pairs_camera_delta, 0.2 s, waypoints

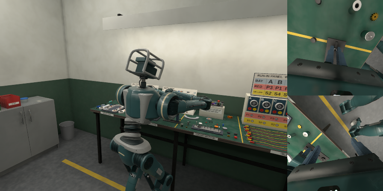R 218 175 1361, 0 97 24, -84 13 -53, 100. L 334 242 1524, 0 97 25, -46 22 -86, 10. Base. Camera 611, 2 -97 -23

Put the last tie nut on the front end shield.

R: position x=+0 y=+0 z=+0 rotation rx=-0.2 ry=-0.3 rz=+0.0 | L: position x=+0 y=-8 z=-2 rotation rx=-0.1 ry=-0.4 rz=-0.2 grip=-10 | base forward=+0 left=+0 turn_left=+0.0
